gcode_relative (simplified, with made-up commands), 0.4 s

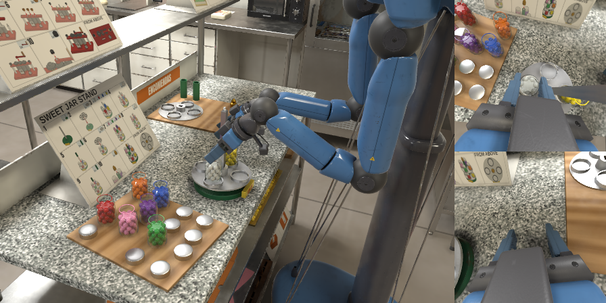R 506 -216 915, 77 0 -64, 0 -100 0, 62. L 489 105 994, 62 -16 -77, -26 -97 -1, 39. Base. Camera 359 1175 1623, 7 -87 -50, -99 -11 4

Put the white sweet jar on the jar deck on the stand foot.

T2 G91 G1 X-0.5 Y0.1 Z-8.1 A0.0 B-0.4 C0.0 S29.0
